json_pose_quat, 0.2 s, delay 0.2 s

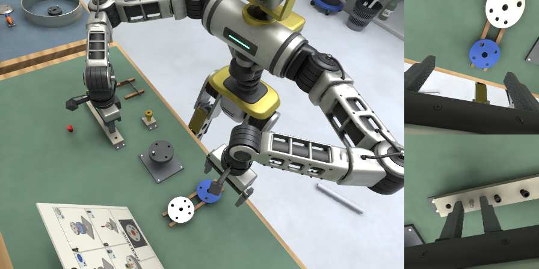R 456 -194 36, 0 0 -100, -18 -98 0, 26. L 386 220 123, 0 0 -100, -10 -100 0, 110. Base. Camera 699 308 756, -50 -31 -81, -67 73 14
{"right": {"position": [0.456, -0.194, 0.036], "rotation": [0.000, -0.996, 0.091, -0.002], "gripper": 0.026}, "left": {"position": [0.386, 0.220, 0.123], "rotation": [0.002, 0.999, -0.048, 0.000], "gripper": 0.110}, "base": [0.000, 0.000, 0.000]}

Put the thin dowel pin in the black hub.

{"right": {"position": [0.455, -0.194, 0.034], "rotation": [0.000, -0.996, 0.092, -0.003], "gripper": 0.000}}
